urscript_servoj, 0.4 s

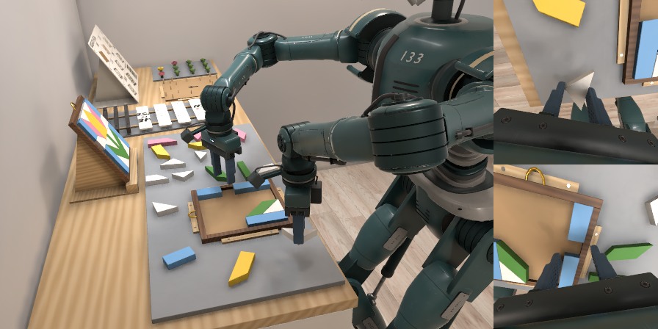R joints 84 40 -94 97 -95 83 31, 474 -177 72, -1 0 -100, 43 -90 0, 50. L joints 103 33 -118 119 -90 68 62, 366 114 76, -1 1 -100, -36 -93 -1, 36. Torso joints 376. Base. Camera 604 845 645, -16 -87 -47, -98 21 -6
servoj([1.4618, 0.7044, -1.6450, 1.6889, -1.6647, 1.4449, 0.5445]) # right
rq_move(140) # right
servoj([1.7949, 0.5797, -2.0521, 2.0753, -1.5685, 1.1787, 1.0834]) # left
rq_move(171) # left
set_torso([0.376])
set_base([0.000, 0.000, 0.0000])

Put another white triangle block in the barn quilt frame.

servoj([1.4525, 0.7846, -1.6214, 1.3399, -1.6252, 1.4281, 0.4334]) # right
servoj([1.7256, 0.3122, -1.9662, 1.8139, -1.5044, 1.2076, 0.2136]) # left
rq_move(254) # left
set_torso([0.377])
set_base([0.000, 0.000, 0.0001])
